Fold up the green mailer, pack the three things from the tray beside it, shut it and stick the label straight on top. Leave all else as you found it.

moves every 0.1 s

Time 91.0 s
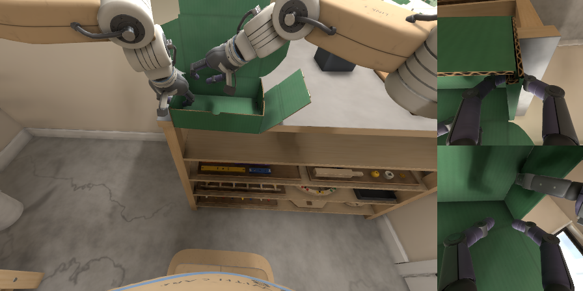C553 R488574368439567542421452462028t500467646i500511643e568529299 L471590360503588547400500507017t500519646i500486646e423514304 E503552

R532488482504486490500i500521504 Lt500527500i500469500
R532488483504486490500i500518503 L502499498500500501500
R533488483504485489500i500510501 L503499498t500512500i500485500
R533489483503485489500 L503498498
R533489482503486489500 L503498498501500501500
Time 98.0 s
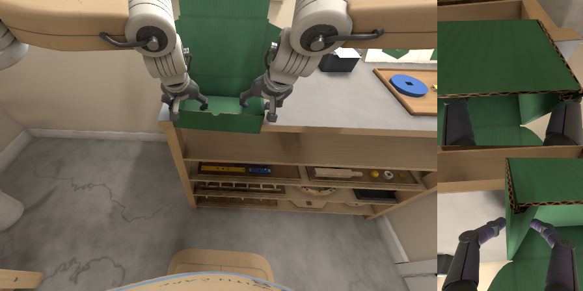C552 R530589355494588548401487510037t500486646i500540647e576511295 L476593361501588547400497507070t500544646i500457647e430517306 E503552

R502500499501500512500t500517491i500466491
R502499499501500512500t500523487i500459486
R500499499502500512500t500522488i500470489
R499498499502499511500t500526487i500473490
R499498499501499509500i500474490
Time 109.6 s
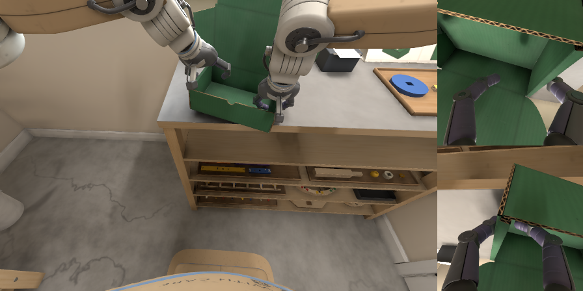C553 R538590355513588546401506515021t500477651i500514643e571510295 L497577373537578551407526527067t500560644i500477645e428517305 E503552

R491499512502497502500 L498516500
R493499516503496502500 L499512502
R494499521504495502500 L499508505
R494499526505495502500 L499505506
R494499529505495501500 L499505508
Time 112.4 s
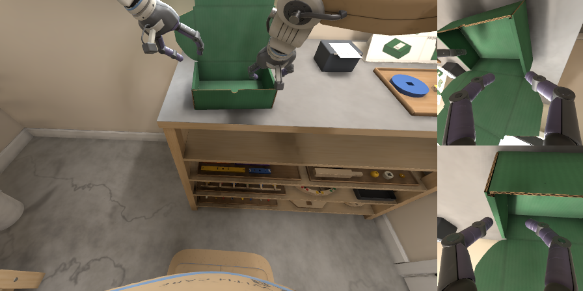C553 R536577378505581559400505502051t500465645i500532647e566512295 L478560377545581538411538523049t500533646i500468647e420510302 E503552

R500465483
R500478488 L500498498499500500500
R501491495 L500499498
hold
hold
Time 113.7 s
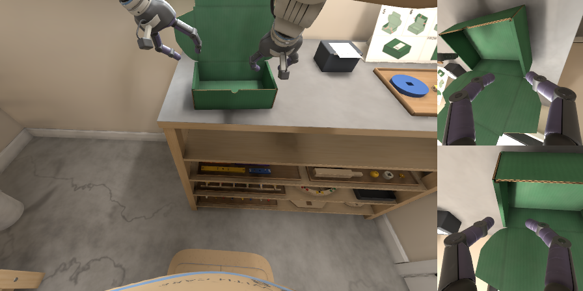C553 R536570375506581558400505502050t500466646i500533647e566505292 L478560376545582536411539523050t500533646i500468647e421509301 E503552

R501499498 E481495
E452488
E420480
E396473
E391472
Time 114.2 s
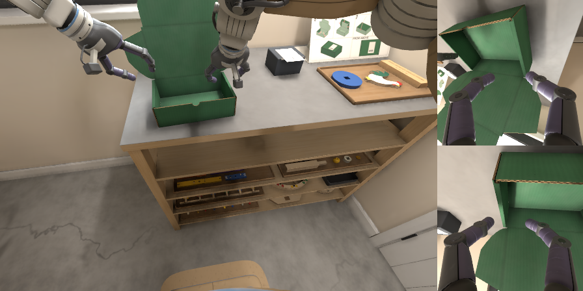C549 R495571378489581558403505475050t500466646i500533647e547507307 L439561364533582547408539498050t500533646i500468647e405510276 E488548

E407476
E439485
hold
hold
hold
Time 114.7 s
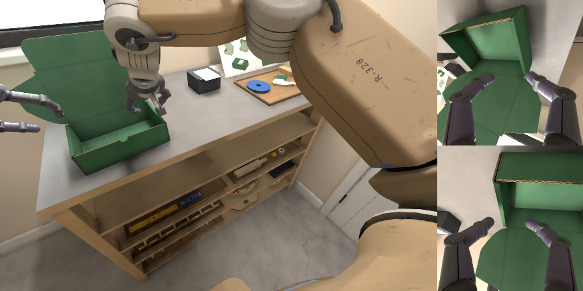C544 R448573368471581551417505445050t500466646i500533647e520508317 L400563336516582555413539468050t500533646i500468647e396512242 E469543

hold
hold
hold
R520499503499507501500
R539499507499514501500
R547499508499516501500
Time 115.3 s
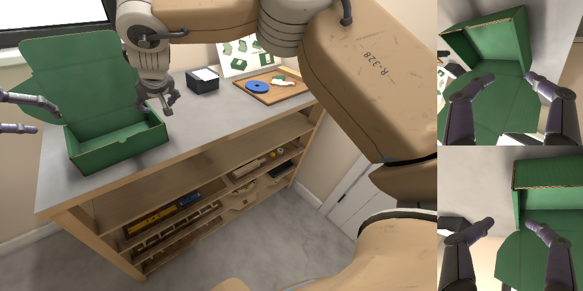C544 R457573370477581554411504455050t500466646i500533647e524507320 L399563335516582555414539468050t500533646i500468647e396512241 E468543

R548499508499517501500
R547499508499517501500e520491505
R546499508498517501500e518489502
R546498509498517501500e517489501
R546498509498517500500e517492501
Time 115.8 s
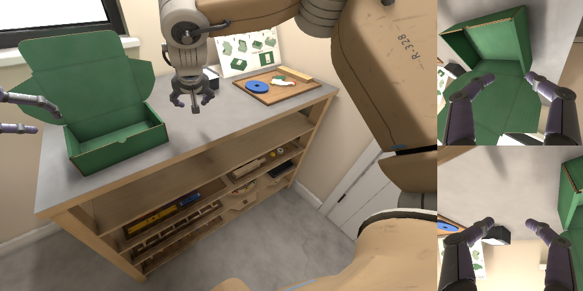C544 R482573375492582557401501485050t500466646i500533647e537502324 L399563335516582555414539468050t500533646i500468647e395512241 E468543

R546499508499516500500e516496503
R542499507499515500500e515496502
R527498505499510500500e508497500
R510499501
R501499498500501500500
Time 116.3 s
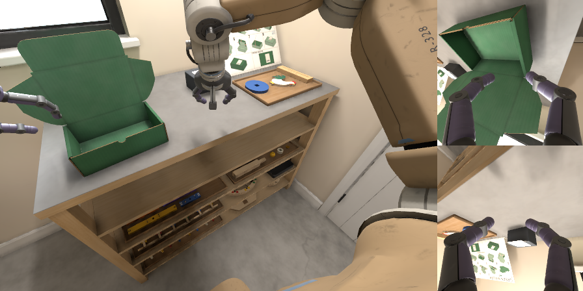C544 R496573378501583556400500502050t500466646i500533647e544499324 L399563335516582555414539468050t500533646i500468647e395512241 E468543

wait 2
L501499498
hold
R500499499
R499498499
hold
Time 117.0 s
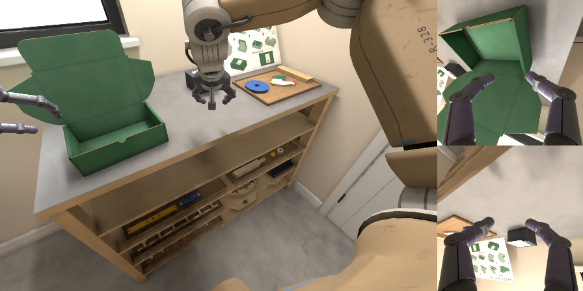C544 R496573378502583556400500503050t500466646i500533647e544499324 L399563335516582555414539468050t500533646i500468647e395512241 E468543

hold
hold
R501497499 L501497498
R501493499e499502505 L501493498e503497503
R501487499e500500507 L501487498e504492504
R501481499e499496507 L501481498e505488505
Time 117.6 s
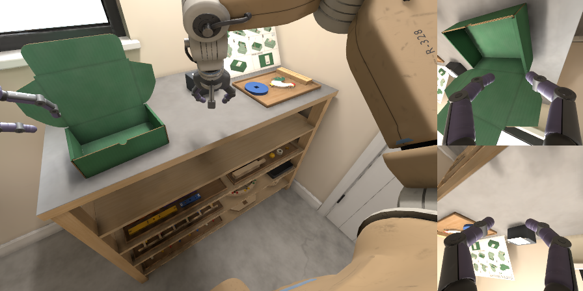C544 R496572378501583556400500503050t500466646i500533647e544502325 L398562335516582555414539468050t500533646i500468647e395513242 E468543

R501477498e499492505 L502477498e507485506
R501474498e498489504 L501474498e509482507
R501475499e497486502 L501475498e508481506
R500477499e497484501 L501477498e506481505
R500477498e497482500 L501478498e506481505
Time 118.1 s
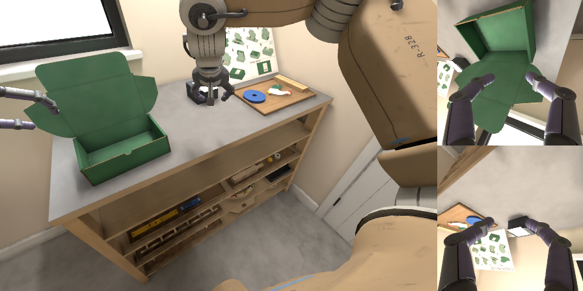C544 R495571379501583556400500503050t500466646i500533647e544506328 L398561336516582555414539467050t500533646i500468647e397514244 E468543

R500477499e497481500 L501477498e506481505
R501475499e497479499 L501475498e507479505
R501476498e497480499 L501477498e507480504
R501479498e497482499 L502480498e505482504
R500480499e497483500 L501480497e505483504
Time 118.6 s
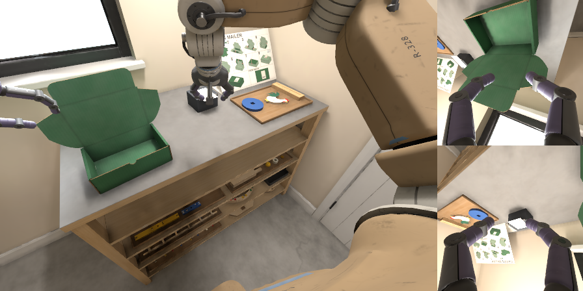C544 R495571380502583556400500503050t500466646i500533647e543506329 L397561338516582555414539468050t500533646i500468647e398515246 E468543

R500478499e497481500 L501479497e505482504
R501478498e497481500 L501479498e506482505
R501476498e497480499 L501477498e507480505
R501477499e497481499 L502478497e506481504
R500480499e496483500 L502481497e505484504
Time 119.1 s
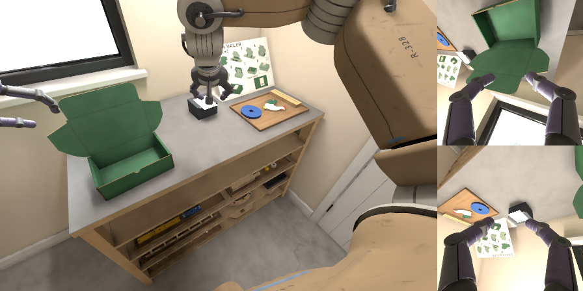C544 R494571381502583556400500503050t500466646i500533647e543507329 L397561338516582555414539468050t500533646i500467647e400515248 E468543

R500481498e496483500 L501481497e504484504
R500484498e497484501 L501484497e502485503
R501488498e497488501 L501488497e501489503
R501494499 Le503496504
hold
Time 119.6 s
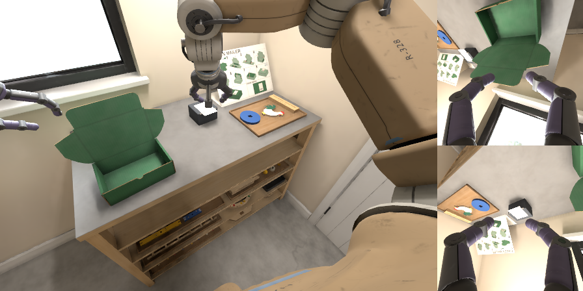C544 R494574381501583556400500503050t500466646i500533647e543507330 L396563339516582555414539468050t500533646i500467647e399516248 E468543

hold
hold
hold
B501499501
B505498503
B512495507
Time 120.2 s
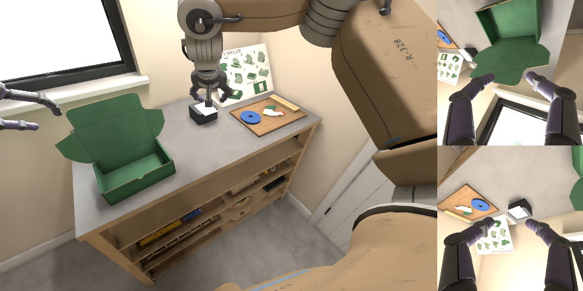C544 R494573381501583556400500503050t500466646i500533647e543507330 L396563339516582555414539468050t500533646i500467647e399516249 E468543

B519491511
B525488514
B530487517
B533485520
B536484521
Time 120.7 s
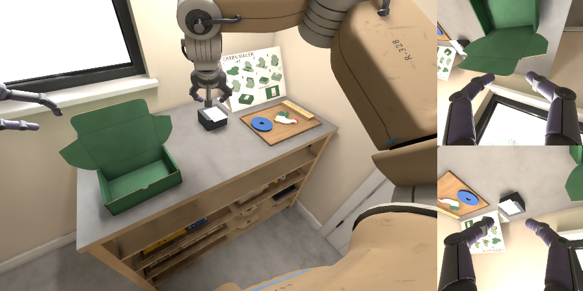C544 R494573381502583556400500503050t500466646i500533647e542507330 L396563339516582555414539468050t500533646i500467647e400516249 E468543

B537483522
B539483522
B538483522
B534485520
B531486519
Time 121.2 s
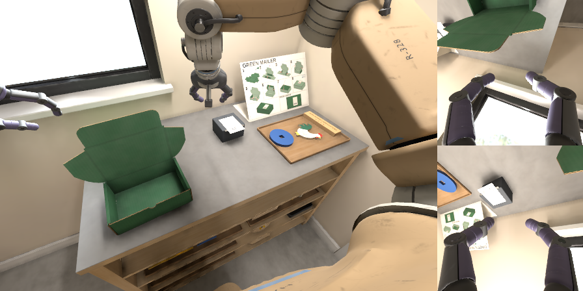C544 R494574381502583556400500503050t500466646i500533647e543507329 L397563338516582555414539467050t500533646i500467647e400516248 E468543

B527488516
B521490512
B515493508
B508496505
hold
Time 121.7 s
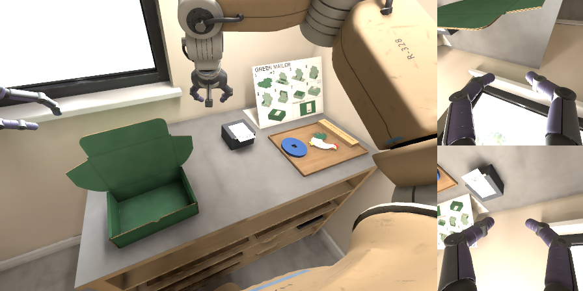C544 R494573381502583556400500503050t500466646i500533647e543506328 L397563338516582555414539468050t500533646i500467647e399516247 E468543

hold
hold
hold
hold
hold
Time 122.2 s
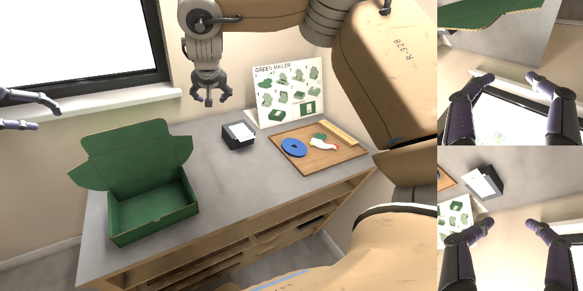C544 R494573381501583556400500503050t500466646i500533647e543507329 L396563339516582555414539468050t500533646i500467647e400516248 E468543

hold
hold
R521508503499505503500t500495500i500506500e516499503
R542517508498510506500t500483500i500518500e534497505
R553522509497513508500t500472500i500529500e543501506
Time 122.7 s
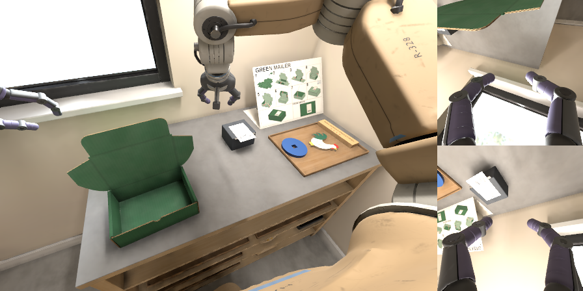C544 R503577383502584555401496510062t500460646i500539647e551506331 L397563339516582555414539468050t500533646i500467647e400516249 E468543

R552521508496513508500t500466499i500531500e543509507
R552522509496512508500t500475498i500527498e544516507
R550521509497512508500e543519505
R550521509497513507500t500496500e541520502
R550520508497513507500t500497500e539520499
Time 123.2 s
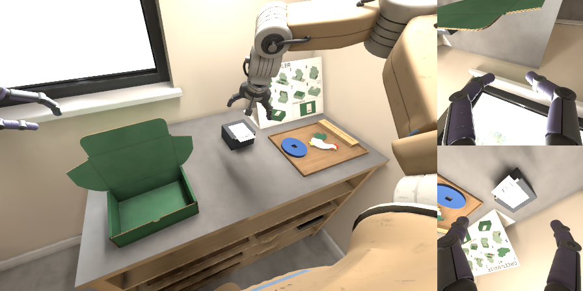C544 R529590389501587549407483533126t500425645i500575646e575513333 L396563339516582555414539468050t500533646i500467647e399516248 E468543

R551521509497512507500e539521496
R550520508497512508500i500501500e537524494
R550520508497512508500e534527493
R550521508497512507500e530528492
R549520509498512507500e526526491
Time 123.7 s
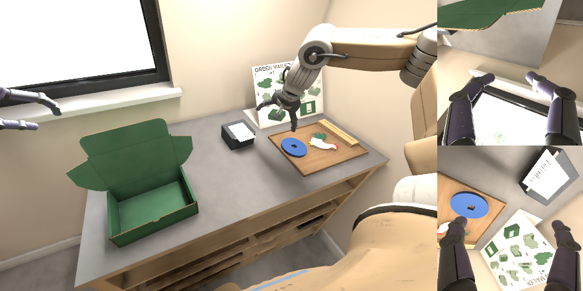C544 R556602394499590543420474554126t500423645i500576645e595526329 L396563339516582555414539468050t500533646i500467647e399516248 E468543

R550521509498513507500
R550521509497513507500
R547520508497513506500
R539519506497514501500
R528519505496514495500
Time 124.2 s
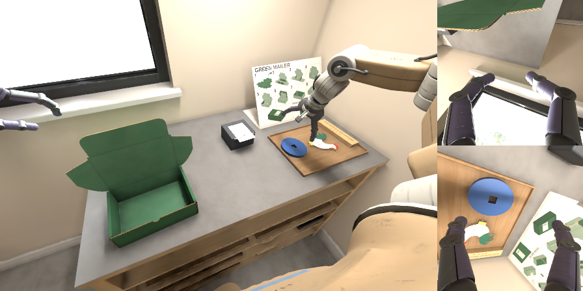C544 R581614399500593537439470574126t500423645i500576646e603535325 L396563339516582555414539468050t500533646i500467647e398516248 E468543

R513516503496513490500
R502514501496512486500e462507524
R497512499495512485500e453509525
R496513498494512484500
R497511499495511484500
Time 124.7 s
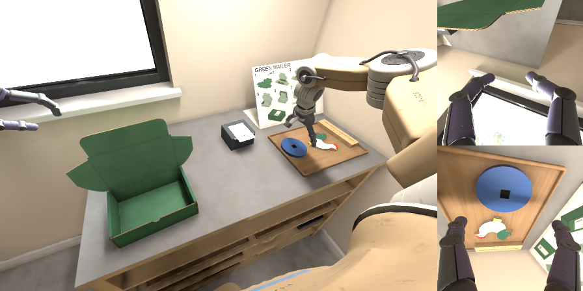C544 R585623401529592525453490588126t500423645i500576646e583538336 L396563339516582555414539467050t500533646i500467647e399516248 E468543

R497511499496510485500
R497505498498506491500
hold
hold
R501498497500500500500
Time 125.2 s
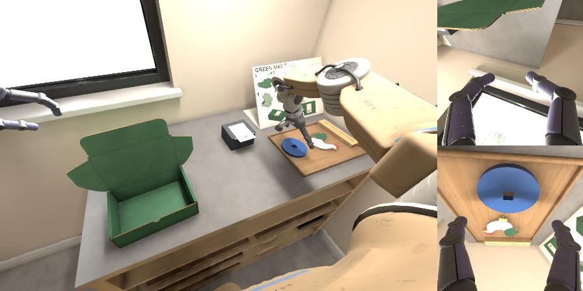C544 R585627401543588518461500592126t500423645i500576646e567544340 L396563338516582555414539468050t500533646i500467647e399516248 E468543

hold
R499498497
hold
hold
hold
hold
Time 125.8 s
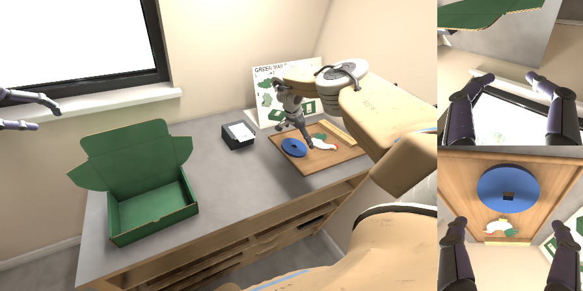C544 R585627401543588518461500592126t500423645i500576646e566544340 L396563339516582555414539468050t500533646i500467647e399516248 E468543

R500497496
R500497495
hold
hold
hold
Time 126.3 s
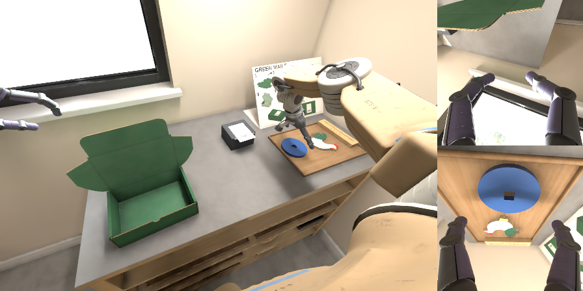C544 R585626400543588518461500592126t500423645i500576646e567544340 L396563339516582555414539468050t500533646i500467647e399516248 E468543

R499511495
R497523493
R498525494
R499521496
R499519497
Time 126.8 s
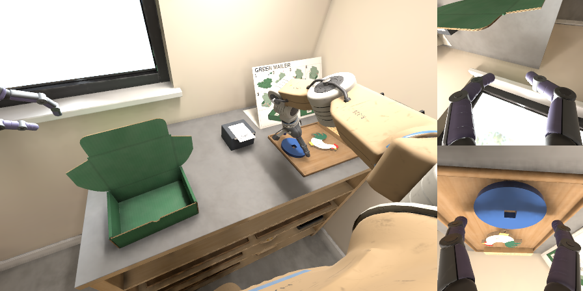C544 R584638399544588518461500592126t500423645i500576646e564551339 L396563339516582555414539468050t500533646i500467647e399516248 E468543

R499516497
R500508497
R500501497
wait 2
Rt500507501i500495501
hold
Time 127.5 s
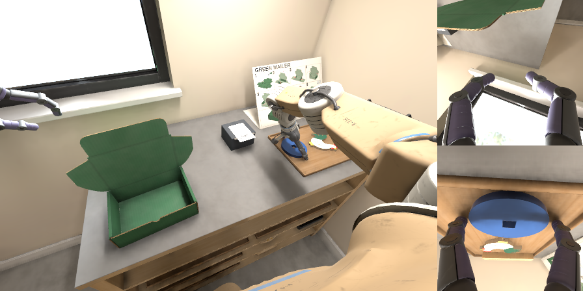C544 R584642400543588518461500592126t500425646i500575646e561556339 L396563339516582555414539468050t500533646i500467647e399516248 E468543

Ri500495501
Rt500504500i500495500
Rt500503500i500495500
Rt500503500i500496500
Rt500503500i500495500
Rt500499500i500499500
Rt500504501i500491502
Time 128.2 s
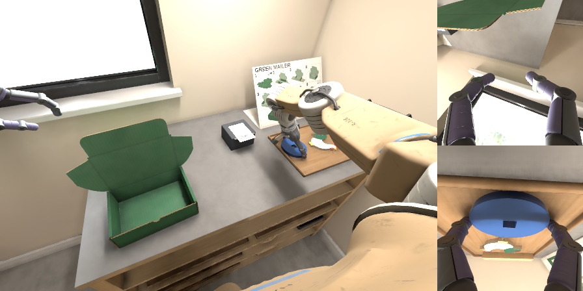C544 R584642400543588518461500592117t500432646i500566646e561556339 L396563339516582555414539468050t500533646i500467647e399516248 E468543

Rt500510503i500483503
Rt500515503i500478503
Ri500479503
Rt500515502i500477502
hold
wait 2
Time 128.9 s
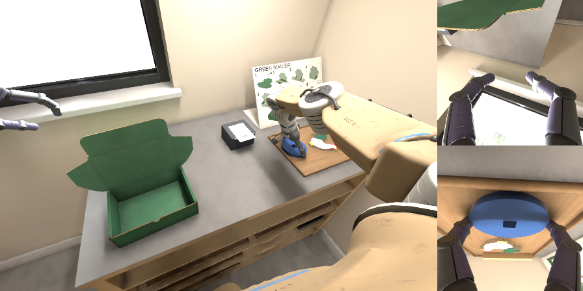C544 R584642400543588518461500592113t500434647i500564647e561556339 L396563339516582555414539468050t500533646i500467647e399516248 E468543

R500496495
R500485495
R500473495
R500466495501499502500
R501464496501498504500
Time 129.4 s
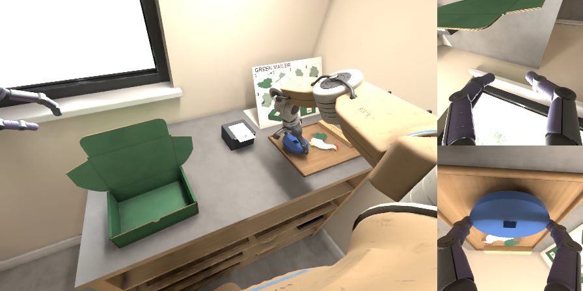C544 R584634399542589519461499592114t500434647i500564647e568548339 L396563338516582555414539468050t500533646i500467647e399516248 E468543

R502463496502495507500e534469495
R502464496504493510500
R502464496504491512500
R501467497504491512500
R500478497503494508500
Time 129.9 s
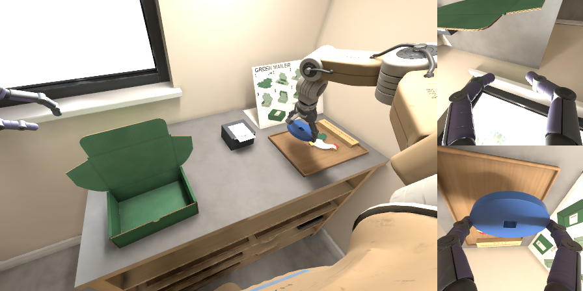C544 R584615399523593529450485585114t500434647i500564647e591534332 L396563338516582555414539468050t500533646i500467647e399516248 E468543

hold
hold
hold
R500498498
hold
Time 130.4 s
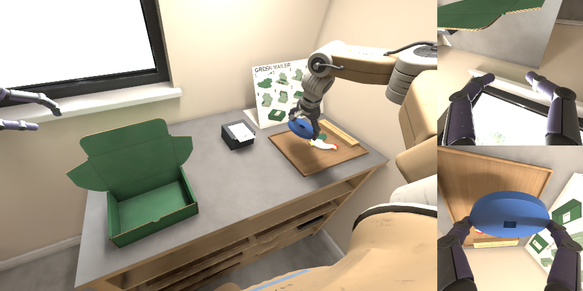C544 R584614399520593530449483584114t500434647i500564647e594534331 L396563339516582555414539468050t500533646i500467647e399516248 E468543

R501498498
R500498499
R500498499
hold
hold
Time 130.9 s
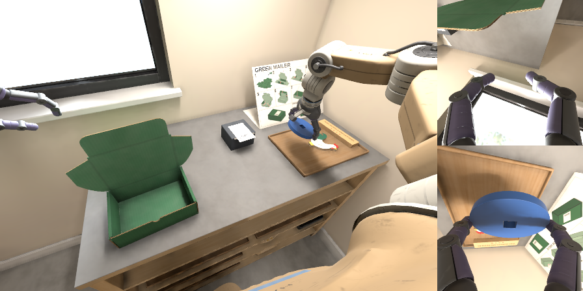C544 R585614399520593530449483584114t500434647i500564647e593534331 L396563339516582555414539468050t500533646i500467647e399516248 E468543

R486498488502495506500
R472498477505490512500
R465498471506488513500
R461498468506487511500
R458498468505486507500
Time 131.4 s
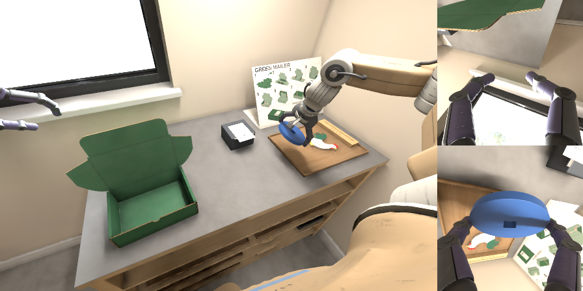C544 R570614389499592539440468573114t500434647i500564647e606537323 L396563338516582555414539468050t500533646i500467647e399516248 E468543

R457499469504486503500
R457499469504486500500
R457499468503485499500e491494506
R458498468502485499500
R457497469500484498500
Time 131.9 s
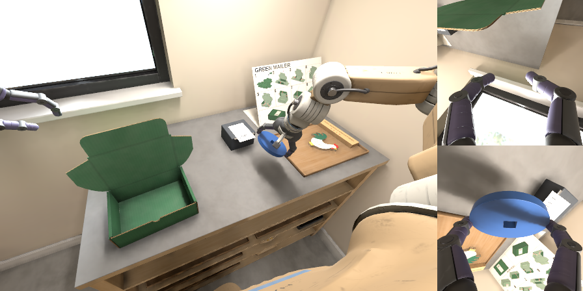C544 R547614373488589544424463553114t500434647i500564647e604536324 L396563339516582555414539468050t500533646i500467647e399516249 E468543

R458498470497483496500
R458498471495483495500
R458498470496483495500
R458498470498483497500e465490516
R458498471498482498500e466490513
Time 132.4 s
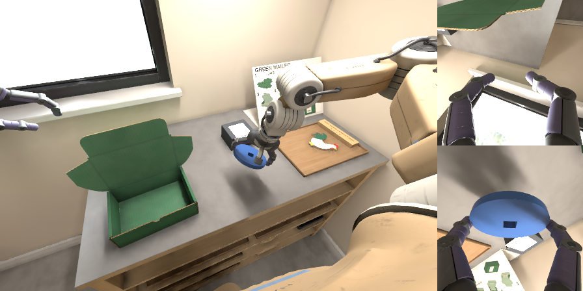C544 R525614357482592534408472528114t500434647i500564647e587531334 L396563339516582555414539467050t500533646i500467647e399516248 E468543

R459498472496483498500
R459498472494485497500
R458498472494487498500
R455497472496490499500
R455498474499494501500
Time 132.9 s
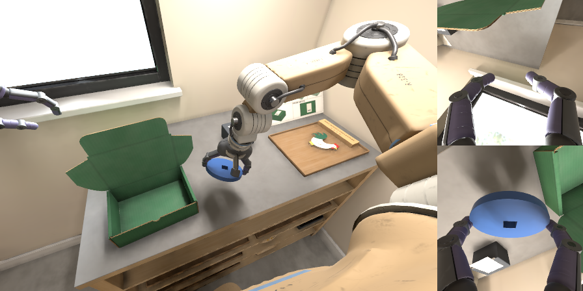C544 R502613342479595522403477505114t500434647i500564647e565527339 L396562339516582555414539467050t500533646i500467647e400516249 E468543

R455498477501493502500e454498500
R453498479502489502500e458498498
R452498481503487500500e454499494
R452499482504486497500e449499489
R451498483505486495500e444497482
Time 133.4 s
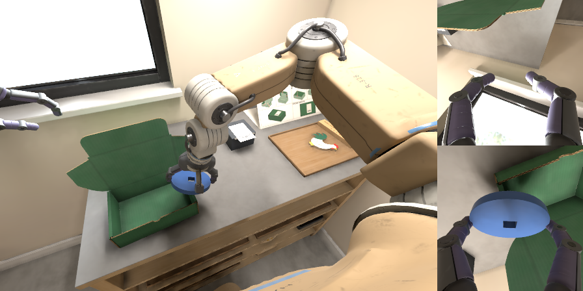C544 R477614332475595521404478485114t500434647i500564647e539527336 L396563339516582555414539468050t500533646i500467647e399516249 E468543

R451498484505486494500
R451498484504486496500
R453500485503486498500
R461508493504489496500
R470518500505492492500
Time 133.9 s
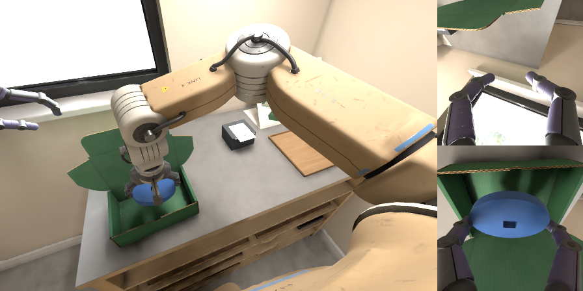C544 R452615325479595522409489460114t500434647i500564647e514528323 L397563339516582555414539468050t500533646i500467647e400516249 E468543

R483526503505496492500
R493530504504499494500
R500532503502500497500
R503532502
R503530501
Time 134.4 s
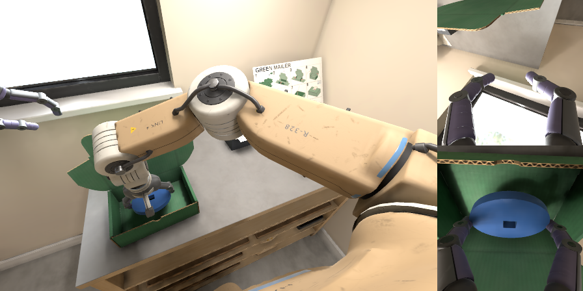C544 R447632327488596526410501457114t500434647i500564647e503540313 L397563339516582555414539468050t500533646i500467647e400516249 E468543

R502527500
R502521499e499522497
R502513499e500516498
R502506500e499509498
Re500504499
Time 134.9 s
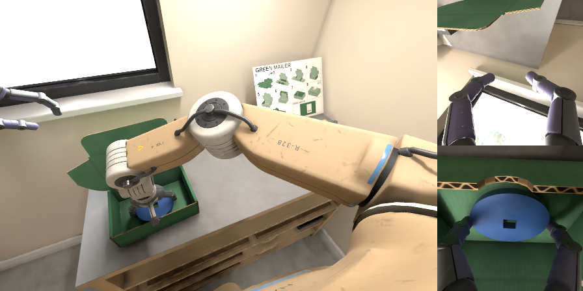C544 R447642327488596526410500457114t500434647i500564647e502548312 L397563339516582555414539468050t500533646i500467647e400516249 E468543

R502499499
hold
hold
hold
R503498500
R503499501
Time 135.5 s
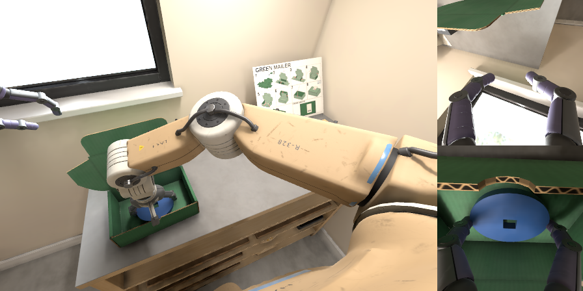C544 R447642327488596526410500457114t500434647i500564647e502549312 L397563339516582555414539468050t500533646i500467647e400516249 E468543

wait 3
Rt500507501i500488502
Rt500501500i500500501
Rt500498500i500502500
Rt500496500i500504500
Rt500494500i500506500
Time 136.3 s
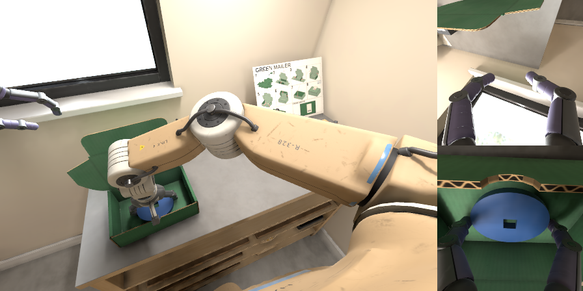C544 R447642327488596526410500457120t500431646i500567647e503549312 L397563339516582555414539468050t500533646i500467647e400516249 E468543

hold
Rt500498500
hold
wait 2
R502492499
R502481499
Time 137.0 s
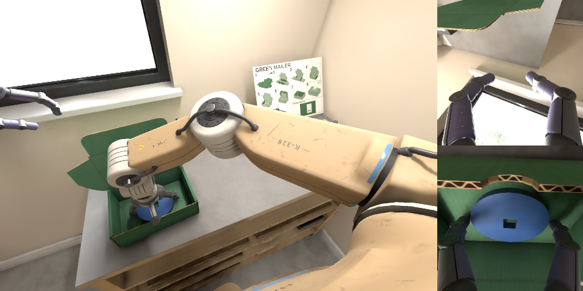C544 R447641327488596526410500457126t500427646i500573647e503548312 L397563339516582555414539468050t500533646i500467647e400516249 E468543

R503472499499499500500
R503467498497498501500
R504465498495496502500
R506464496491493503500
R507463495489491504500
